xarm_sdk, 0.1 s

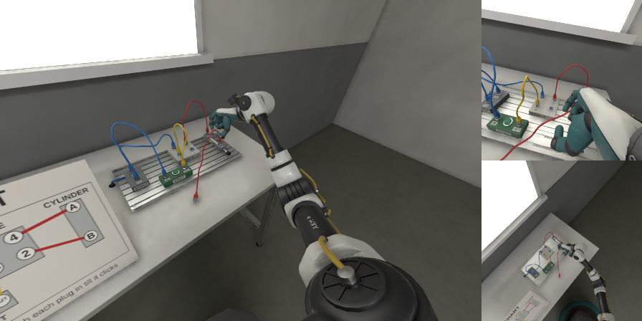R 625 -404 175, 16 47 -87, 99 -9 13, 17, tips 17 25 106, 17 70 108, 7 43 74, -10 40 66, -21 39 60. Base. Head -41 36. Camera 113 -63 565, 55 -53 -65, -65 -76 7
arm.set_servo_cartesian([624.8, -403.6, 175.1, 171.6, -28.8, 88.7])
arm.set_gripper_position(150)
arm.move_thumb(17.4, 24.6, 105.9)
arm.move_index(17.1, 69.9, 107.5)
arm.move_middle(6.6, 43.1, 73.8)
arm.move_ring(-9.8, 39.9, 66.1)
arm.move_little(-21.1, 38.8, 59.7)
base.move(0.0, 0.0, 0.0)
head.move(-41.0, 35.5)

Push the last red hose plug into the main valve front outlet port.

arm.set_servo_cartesian([607.0, -376.4, 176.6, 172.9, -23.1, 96.3])
arm.set_gripper_position(148)
arm.move_thumb(17.4, 24.7, 105.7)
arm.move_index(17.3, 69.5, 107.5)
arm.move_middle(6.6, 43.6, 73.2)
arm.move_ring(-9.8, 39.9, 65.9)
arm.move_little(-20.9, 38.8, 59.7)
base.move(-0.1, 0.0, 0.0)
